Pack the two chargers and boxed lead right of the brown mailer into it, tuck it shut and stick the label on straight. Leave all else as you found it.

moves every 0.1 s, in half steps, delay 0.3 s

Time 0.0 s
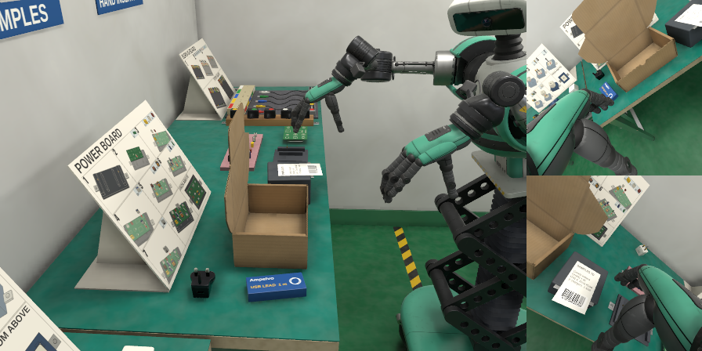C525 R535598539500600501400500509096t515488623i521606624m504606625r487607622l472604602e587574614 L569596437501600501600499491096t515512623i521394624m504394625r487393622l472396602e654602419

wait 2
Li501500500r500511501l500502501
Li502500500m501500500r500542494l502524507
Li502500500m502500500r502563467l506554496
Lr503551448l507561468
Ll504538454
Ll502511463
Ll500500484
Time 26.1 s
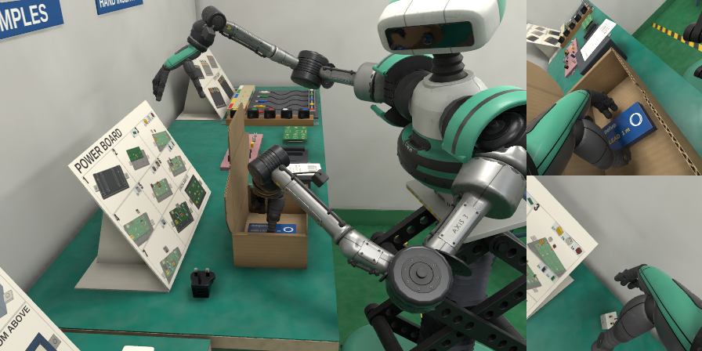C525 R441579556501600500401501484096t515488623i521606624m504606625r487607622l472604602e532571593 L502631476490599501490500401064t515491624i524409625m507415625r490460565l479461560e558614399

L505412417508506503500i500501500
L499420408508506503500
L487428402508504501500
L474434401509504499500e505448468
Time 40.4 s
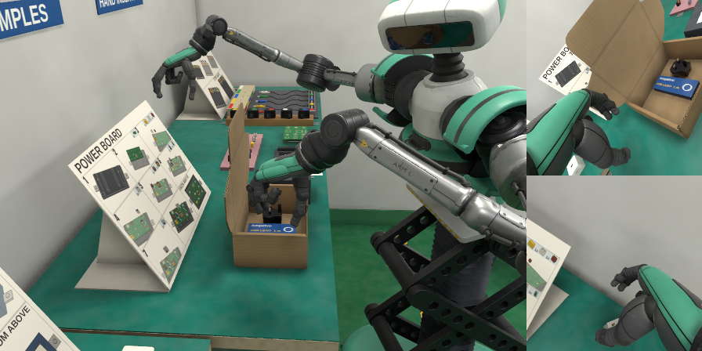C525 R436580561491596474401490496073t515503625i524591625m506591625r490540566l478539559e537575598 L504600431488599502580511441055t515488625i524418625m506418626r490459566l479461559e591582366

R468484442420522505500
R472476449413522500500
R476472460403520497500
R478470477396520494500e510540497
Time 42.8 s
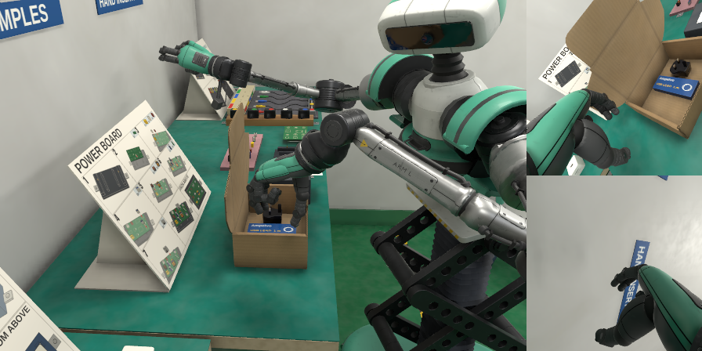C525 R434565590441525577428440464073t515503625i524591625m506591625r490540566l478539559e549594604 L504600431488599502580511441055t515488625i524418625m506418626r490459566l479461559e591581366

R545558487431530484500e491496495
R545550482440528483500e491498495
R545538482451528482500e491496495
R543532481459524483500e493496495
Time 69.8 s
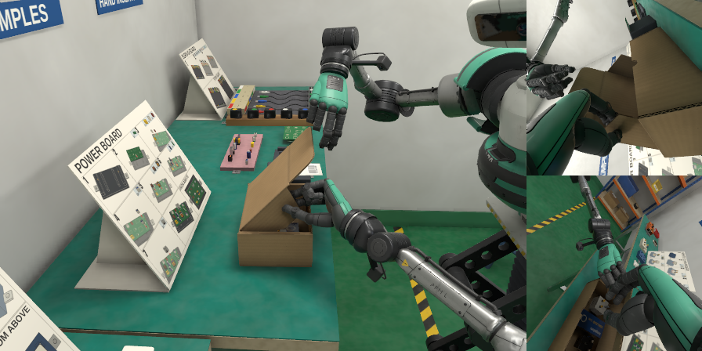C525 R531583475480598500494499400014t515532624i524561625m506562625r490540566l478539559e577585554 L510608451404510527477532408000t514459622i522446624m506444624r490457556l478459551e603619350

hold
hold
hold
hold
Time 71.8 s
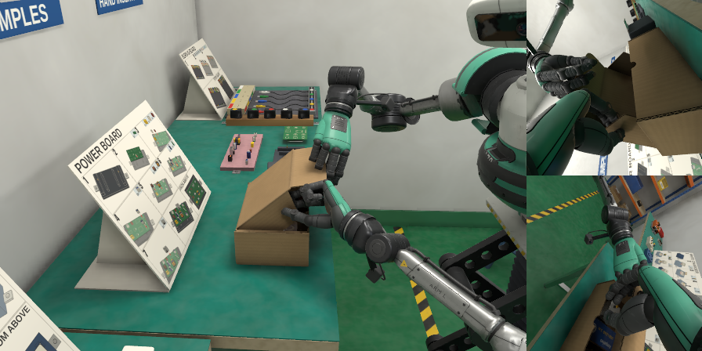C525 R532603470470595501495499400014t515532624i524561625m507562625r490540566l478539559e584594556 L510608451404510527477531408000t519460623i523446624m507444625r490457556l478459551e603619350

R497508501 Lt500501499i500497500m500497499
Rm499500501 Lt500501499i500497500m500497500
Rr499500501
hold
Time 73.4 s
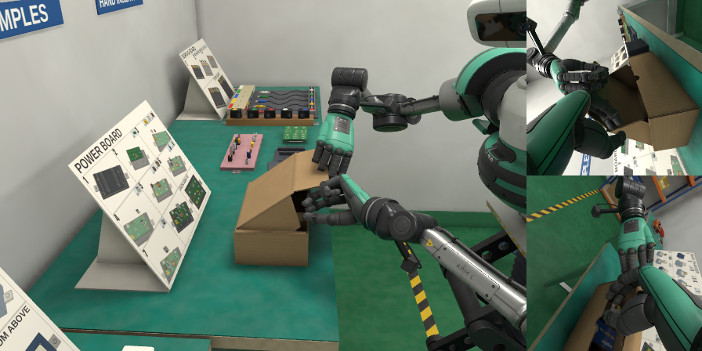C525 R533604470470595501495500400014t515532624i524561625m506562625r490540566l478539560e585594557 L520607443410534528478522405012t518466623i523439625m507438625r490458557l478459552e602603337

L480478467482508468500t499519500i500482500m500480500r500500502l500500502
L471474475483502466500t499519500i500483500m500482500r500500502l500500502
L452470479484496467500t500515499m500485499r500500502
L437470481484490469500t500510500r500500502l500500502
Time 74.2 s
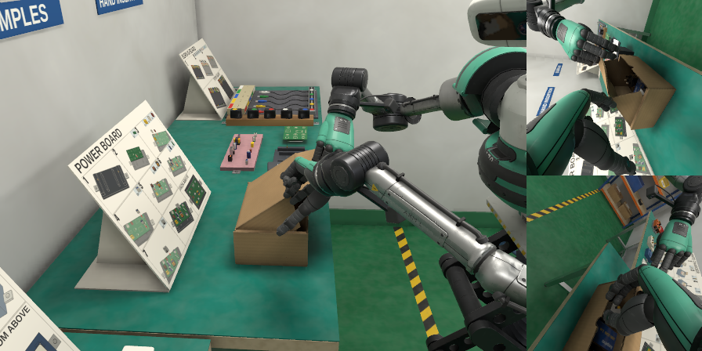C525 R533604470470595502494500400014t515532624i524561625m506561625r490540566l478539559e585594557 L507599430438576518480508402093t515508624i524401626m507399625r490460565l478461559e585584336

L436502541480476480500e424474581
L444504550479476482500
Rm500501501 L456506552479474482500
L466512554479474482500
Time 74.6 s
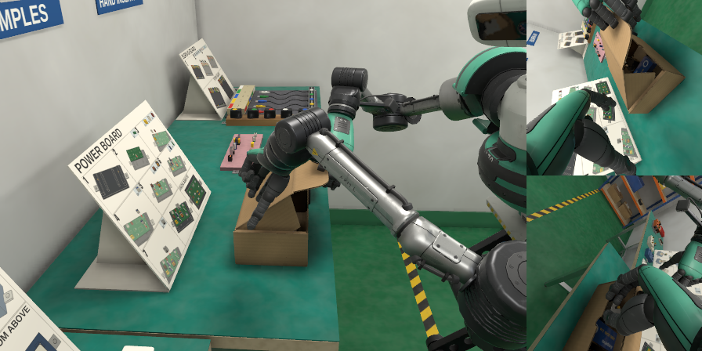C525 R533604470470595502494500400014t515532624i524561625m506561624r490540566l478539559e585594557 L492598433454589499496496400095t515508624i524399626m507398625r490460566l478461559e567583351

L474518554480474484500
Rm499500500 L480524556480472484500
L483530558482472485500
Rr500501499 L485534558482472485500
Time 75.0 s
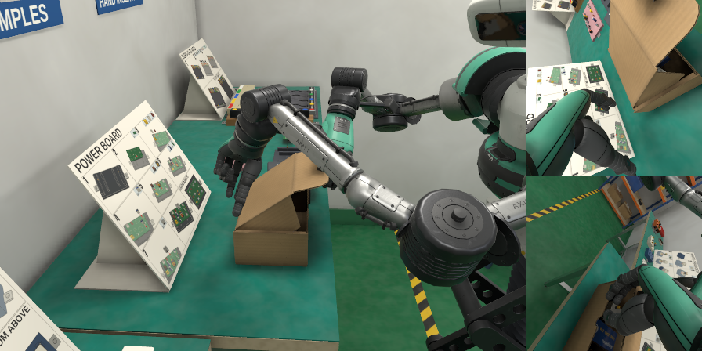C525 R533604470470595502494500400014t515532624i524561625m507562625r490540566l478539559e585594557 L484600443469592477512480403095t515508624i524399626m507398625r490460566l478461559e554577370

L491534554483470488500
Rm500499500 L499530551483470488500
L504530548485470488500
Rr500499500 L507532545489472490500
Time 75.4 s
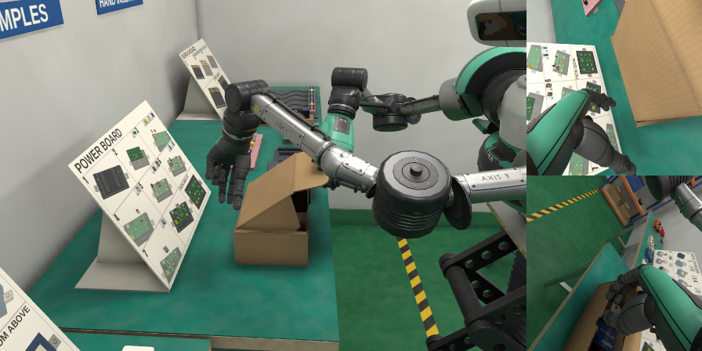C525 R533604470470595502494500400014t515532624i524561625m506562625r490541566l478539559e585594557 L482606455488590459528464411095t515508624i524399626m507398625r490460566l478461559e548572391

L509532533494482494500
L512532519
L508522507500498500500
L501508503
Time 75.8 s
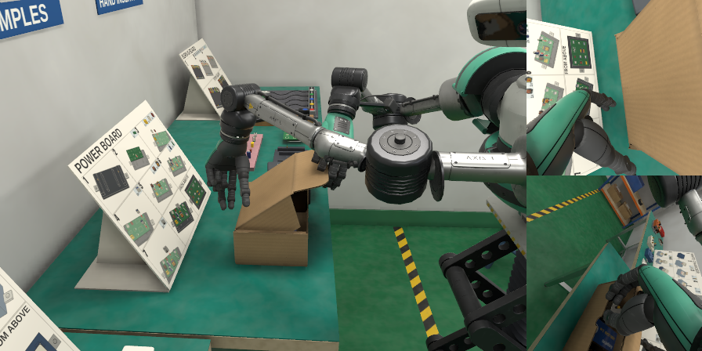C525 R533604470470595502494500400014t515532624i524561625m506562625r490541566l478539559e585594557 L484612464506586450542452423095t515508624i524399626m507398625r490460566l478461559e549569410

hold
Rr500500501
R498502499 L502500501
R488510498501504509500 L511504506500504500500
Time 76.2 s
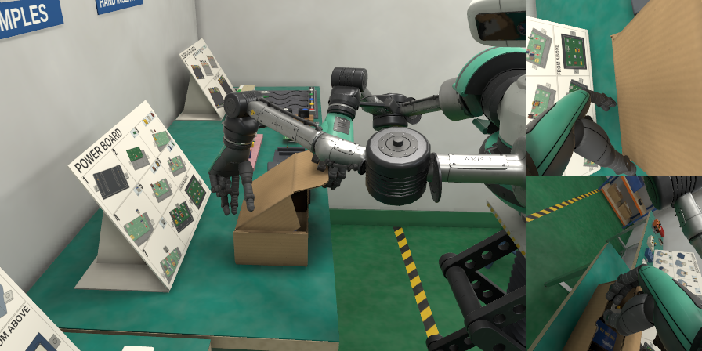C525 R533604470470595502494500400014t515532624i524561625m506562625r490540566l478539559e585594557 L485616466507586449543452424095t515508624i524399626m507398625r490460566l478461559e550571413

R478522496502508518500 L520510509500508500500
R481534500503508516500 L516508508500508500500
R484542503501506509500m499500500
R482546504m498500500 L503506503499500496500i503501500
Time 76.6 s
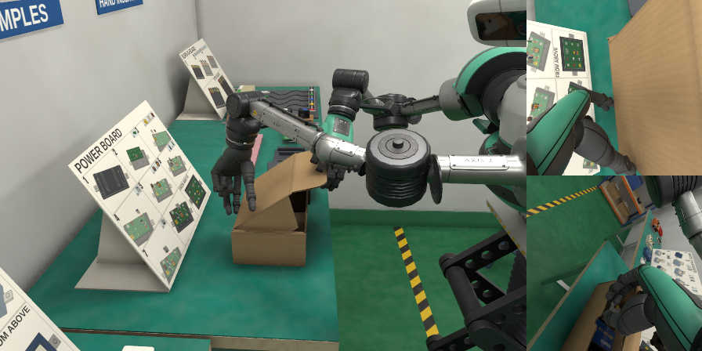C525 R531605470466594502493500400014t515532624i524561625m507562625r490540566l478539559e585595557 L487616467506586449542452423095t515508624i523398625m507398625r490460566l478461559e549571412

R477546504501504496500 L503506503503498492500
R477540504500502487500 L503504503503500492500t503499500i504501500
R482532502497502478500m498500500 L502504501503500492500t504499501i505501501
R489520502496502471500 L502504501503498492500t505498501
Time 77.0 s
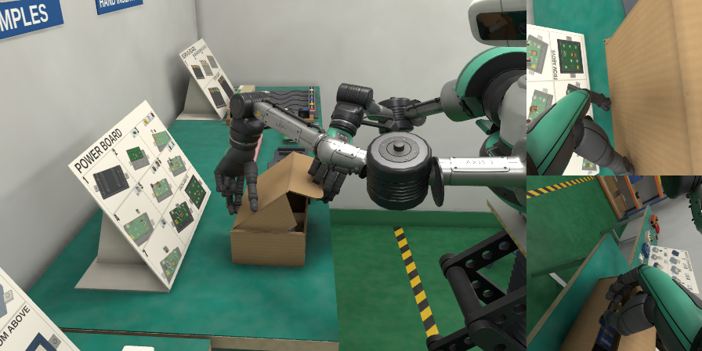C525 R529612469459591503491500400014t515532624i524561625m507562625r490540566l478539559e589598558 L488617467506586449541452423096t512509624i519398625m507398625r490460566l478461559e549572411

R493512502496502469500 L504504501503498492500i506501501
R493512502497502467500 L504502501502500494500i506502501
R491514501497502467500m501500500 Lt503498501i507503501
R493510502497502478500 Li507504501
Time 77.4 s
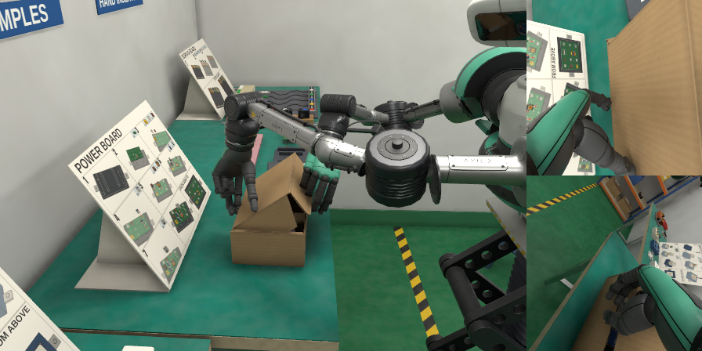C525 R527618470474597502491500400014t515532624i524561625m505562625r490540566l479539559e587599556 L487617467511587451541451423096t514509624i521397625m507398625r490460566l478461559e550571413

R495506502m501500500 Lt499500500i507504501
Rm501500500l500499501 Li507504501
hold
L507504505501502496500i506505501
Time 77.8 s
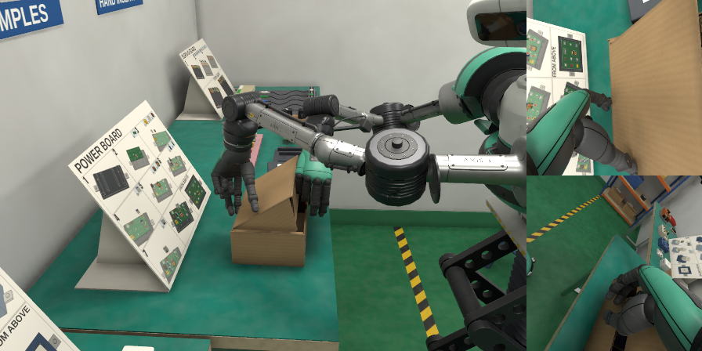C525 R527620470490600500491499400014t515532624i524561625m506562625r490540566l479539559e584599552 L487617467512587452541452423095t517507625i523397625m507398625r490460566l478461559e550571413

R494510500503504499500 L507508505510496495500t499501500
R490518498502506501500 L508514507518490492500i506505501
R492524497501506503500l499501500 L509514505515492493500
R496526501503504503500e504502506 L509512505510498495500t502498501
R495528502503502503500 L509512503512498496500t504497501e496514471
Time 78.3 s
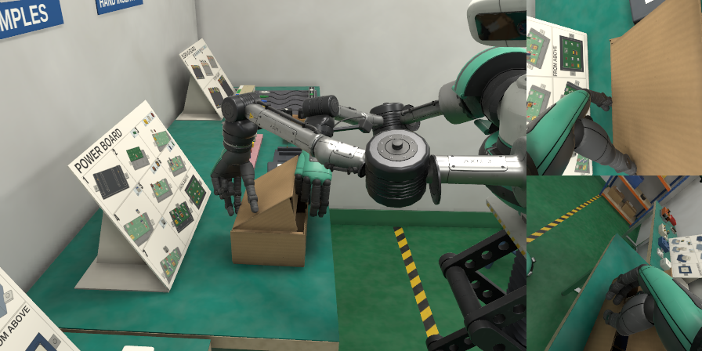C525 R526621470490599501490500401014t515532624i524561625m506562625r490540567l479538560e583600552 L487617467513588455543454422095t515508624i523399625m507398625r490460566l478461559e550572412

R497526503501502503500 L508514501514496497500t505496501i507501500
R497524501501502503500l500500501 L510514502515496499500i507500500
R497520501502502501500 L511516500515496501500t506495502i507499500
R497512503 Lt507495502
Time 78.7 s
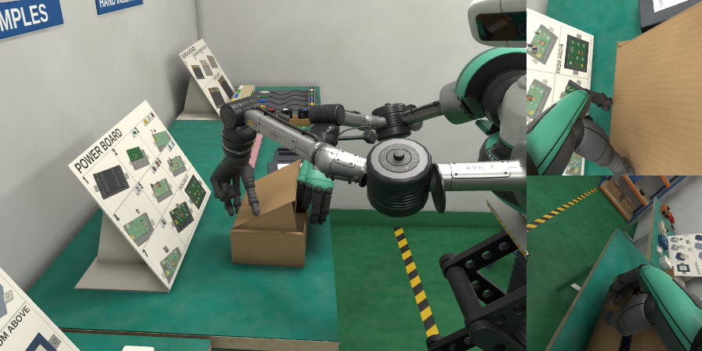C525 R527625469483599502488500401014t515532624i524561625m506562625r490540566l479539559e586601554 L488618467518591464547460422096t512511623i523401626m507398625r490460566l478461559e549574408

Lt508494502i506500500
Rr500500499 L508514503504502499500t509493502
Lt510492502i505501500
Lt511492502i504501500
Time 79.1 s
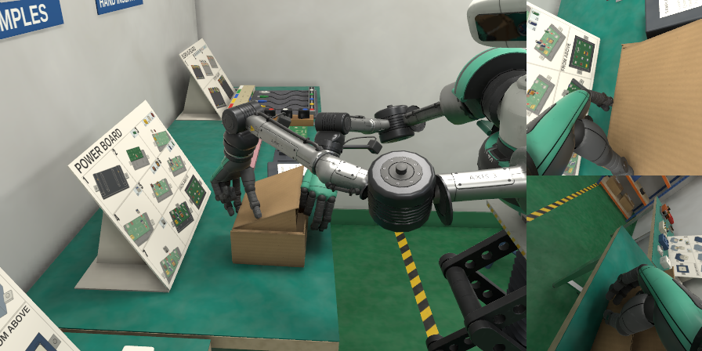C525 R527628469479598503488500401014t515532624i524561625m506562625r490540567l479539560e588602555 L488619467519594471551465421096t510511623i525399625m507398625r490460566l478461559e549577403

R495500502 L508516503t512491503
R511490506499506496500 L509522503511502504500t513491503
R529476513497510497500l499500500 L514528503516500508500t514490504
R536446530490520498500 L517526500516498508500i503501501
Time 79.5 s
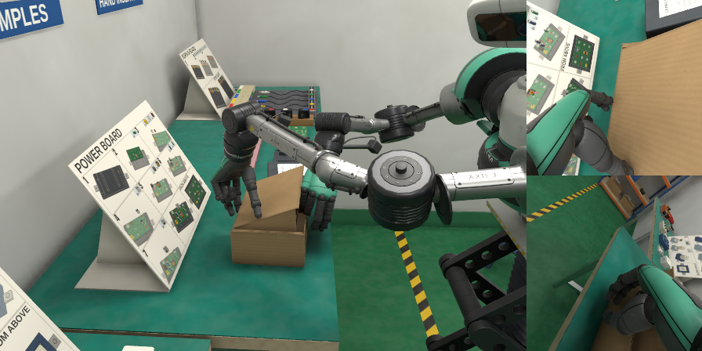C525 R527628469479598503488500401014t515532624i524561625m506562625r490540566l479539560e588602555 L488619467519594470551465421096t510511623i525398625m507398625r490460566l478461559e549576403

R535424551484530498500t500497500i500503500m500503500 L515524501513498505500t513488503
R527424567480536497500 L506516500511498506500i500503501
R514436578480536497500 L506516500507498505500t505491502i500505501
R498452589481536500500l501500500 L506514500506498502500t503492502i499505501
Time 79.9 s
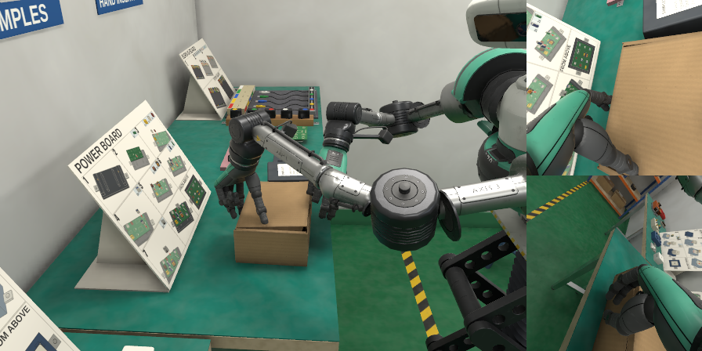C525 R533621473480598500478496403014t515532624i524561625m506562625r490540566l478539560e592600560 L490622467515596478553473419096t519508624i528396625m507398625r490460566l478461559e549581397

R484468598481536500500 L504516499t502492502i499504501
R480474603481536500500 L504518499504500501500t502491502i499504501
R477476604481534500500 Lt502491502i499503501
R477476600481534500500 L503520499t502491502
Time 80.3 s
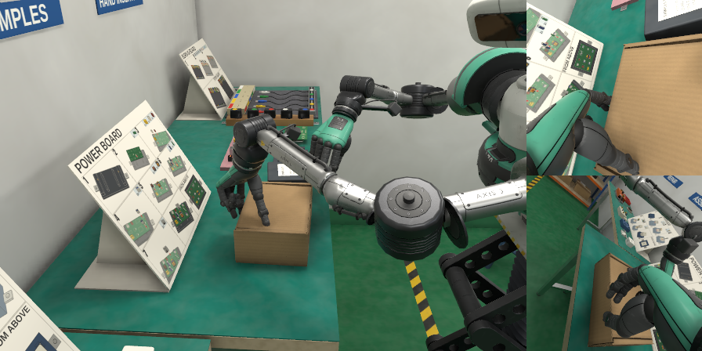C525 R535609488480598492456484412020t514530624i524564625m507565625r490540566l478539560e608591573 L490622468514597481554477419095t519508624i526398625m507398625r490460566l478461559e550583393

R478476596483532500500 Lt502491502i500503501
R482480579487526500500 Lt501491502i500503501
R485486558490520498500 L501518496
R490494533494512500500 Lt501490502
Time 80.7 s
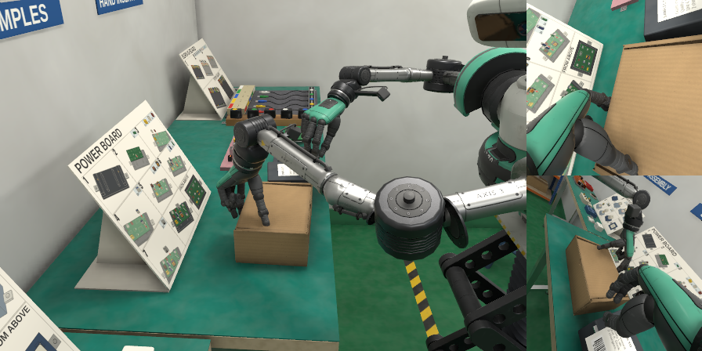C525 R531604510477596483435472430020t515530624i524564625m507565625r490540566l479539560e626574581 L491623468514597482554477419095t518509624i524398625m507398625r490460566l478461559e550583394

R496498511
Lt500490502
hold
hold
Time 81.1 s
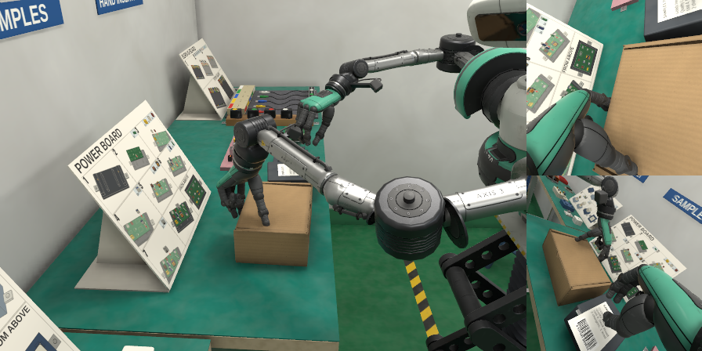C525 R528601523474594479425467443020t515530624i524564625m506565625r490540566l479539560e634559581 L491623468514597482554477419096t517509624i523398626m507398625r490460566l478461559e550583394

Lt499489503
hold
R497500497
hold
Lt499489502
Lt498489502
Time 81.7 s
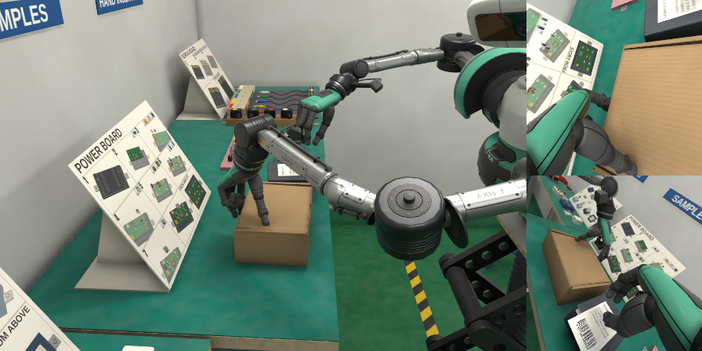C525 R528601523474594480425467443020t515530624i524564625m506565625r490540566l479539560e634559581 L491623468514597482555477419095t516509624i523399626m507398625r490460566l478461559e550583394

hold
L499508496t499492501i501500500m500506500
L496484492t499488500m500511500
L492462474505506504500t499487500m500513500
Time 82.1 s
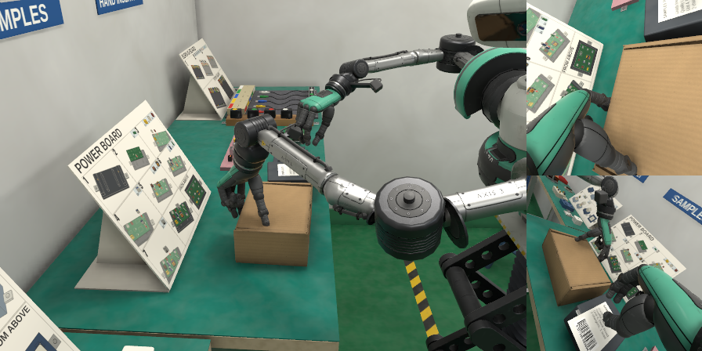C525 R527601523474594480425467443020t515530624i524564625m506565625r490540566l479539560e634559581 L491623468514597482555477420095t516509624i523398626m507398625r490460566l478461559e550583394

L489450441509512505500t499489500i500501500m500512500
L492458410511518506500t500489500m500512500
L493476391511522506500t500487500m500512500e521504414
L493490385511524506500t500488500m500512500e527506414
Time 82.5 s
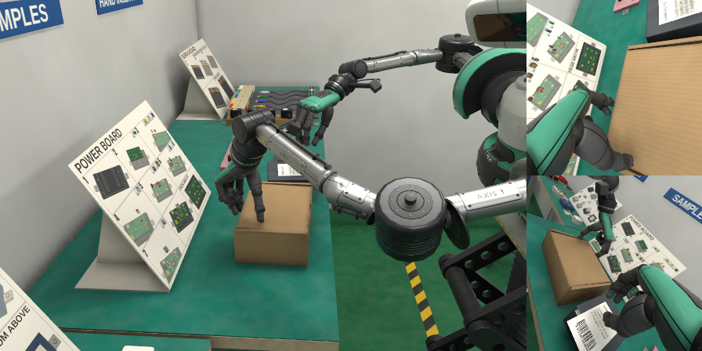C525 R527601523475594479425467443020t515530624i524564625m506565625r490540566l479539560e634559581 L489617464512598483553479418077t515496624i524398625m507410625r490460566l478461559e550582391

L493496385511524506500t500490500m500505500
L493496385509524503500t500498500m500504500
L493494385509524503500t500499500m500502500
L494496387509522503500t500501500i500502501m500501500
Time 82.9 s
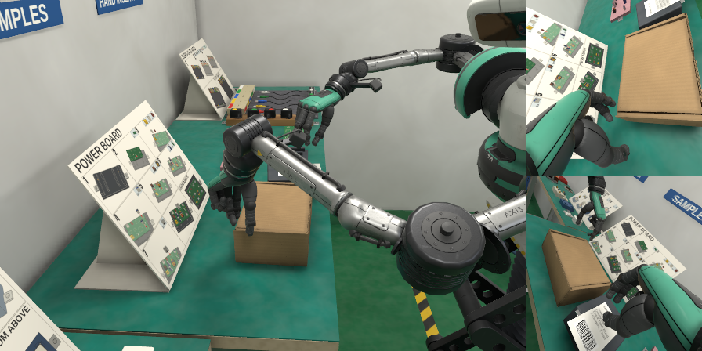C525 R527601523474594480425467443020t515530624i524564625m506565625r490540566l479539560e634559581 L487613441505599489540488409056t515483625i524398625m507425625r490460566l478461559e554583374

L495496392510520502500t500492498i500506501m500503499r500500499l501500499
L495496407510518502500t500498500i500505500m500501500r500500501l501500500
L496496428506514502500i500509499
L497498454502510501500i500509499r500500501
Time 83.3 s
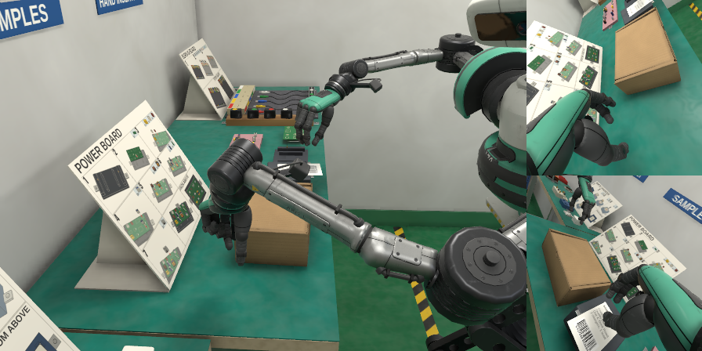C525 R527601523474594479425467443020t515530624i524564625m506565625r490540566l479539560e634559581 L486612420500600496526496403053t515481625i524398625m507427625r490460566l478461559e560584361

Li500511499
L499500497i500512500
L500500500500500500500i500513500
L500500500t500499499i500501500m500501500
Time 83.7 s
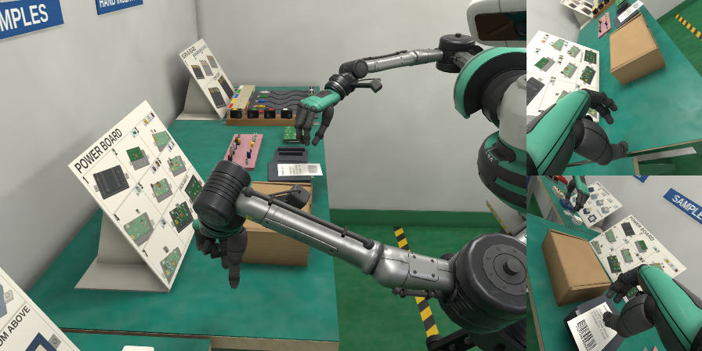C525 R527601523474594480425467443020t515530624i524564625m506565625r490540566l479539560e634559581 L485611404499600501515502401044t515479625i523411625m507428625r490460566l479461559e563584357

Lt501490498i500501500m500504499r500500498l500500499
L501494503t499500500i500504500m500499500r499500500l500500501
L501482504499498497500t500502500i500505500r499500500l500500501
L500478506497498497500t500505501i500505500r500500501l500500501
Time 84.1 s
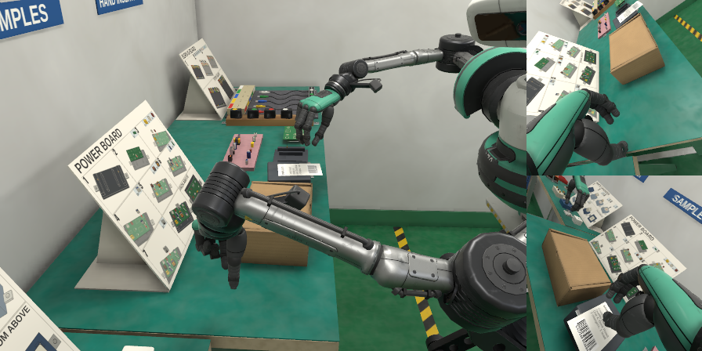C525 R527601523474594480425467443020t515530624i524564625m506565625r490540566l479539560e634559581 L484611404499600502514502401038t515478624i523421625m507428625r490460566l479461559e563584357

Li500503500
hold
R500500500
hold
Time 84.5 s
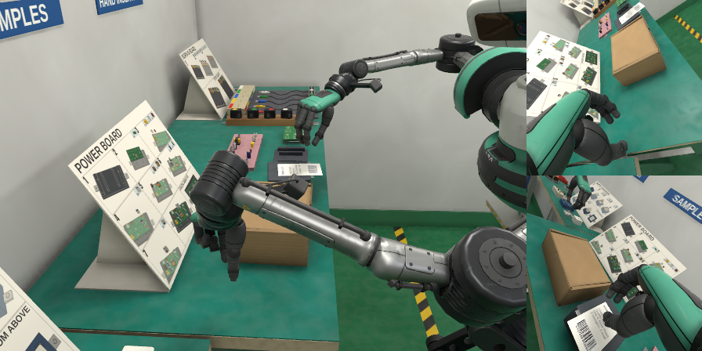C525 R527601523474594480425467443020t515530624i524564625m506565625r490540566l479539560e634559581 L484608405500600500515500401037t515478624i523426625m507427625r490460566l479461560e562582358

B498500496
B493500484
B486501467
B480502451
B476502441
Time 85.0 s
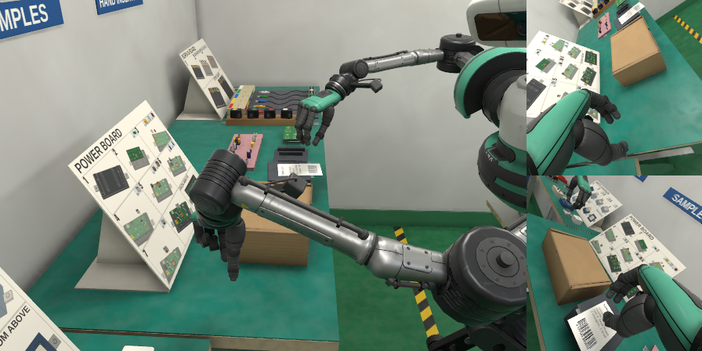C525 R527601523475595480424467443020t515530624i524564625m506565625r490540566l479539560e635559581 L484608405501600500515500401036t515479624i523428625m507427625r490460566l479461560e561582358

B474501438
B476501442
B480502452
B486501467
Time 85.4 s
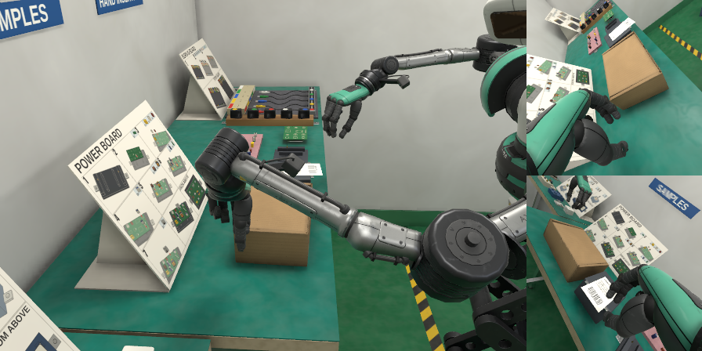C525 R550601538471594484416467456020t515530624i524564625m506565625r490540566l479539560e660559579 L489608429500600500499500400036t515479624i523428625m507427625r490460566l479461560e558582368

B494500485
hold
hold
hold
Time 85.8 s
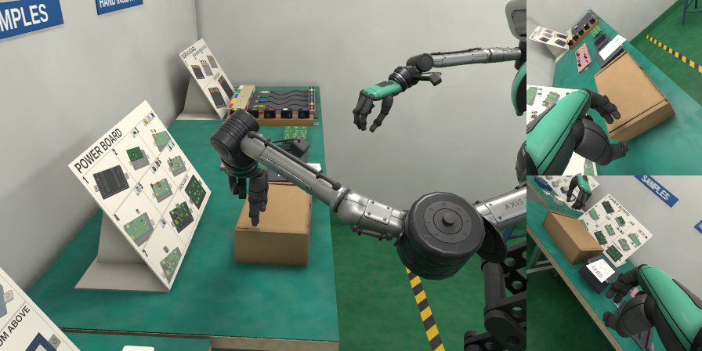C525 R569601547469594488412467466020t515529624i524564625m506565625r490540566l479539560e686559574 L495608446500600500487500401036t515479624i523428625m507427625r490460566l479461560e555582380

hold
hold
hold
hold
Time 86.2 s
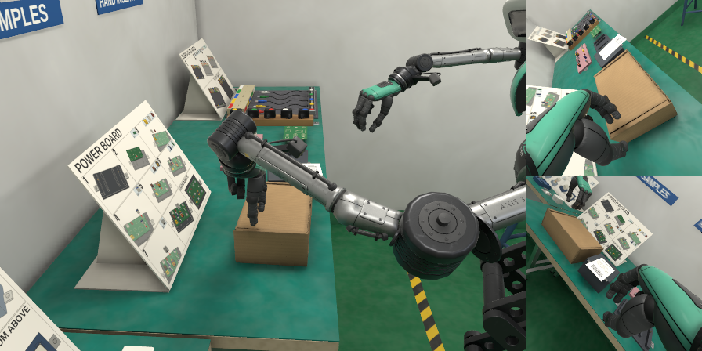C525 R568601548470595488412467467020t515530624i524564625m506565625r490540566l479539560e687559573 L494609447501600500487500401036t515479624i523428625m507427625r490460566l479461560e555582380

R485512488497506508500
R473522473496514516500
R468526465495518519500
R466524464496518522500
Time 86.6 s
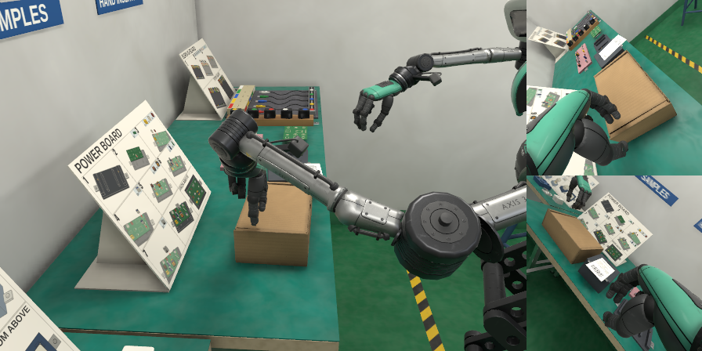C525 R568601548469594488412467467020t515529624i524564625m506565625r490540566l479539560e687559573 L494608446500600500487500401036t515479624i523428625m507427625r490460566l479461560e555582380

R464526464496516522500
R460530458496516524500e477614494
R455534454497520526500
R452536455498524529500e470678447
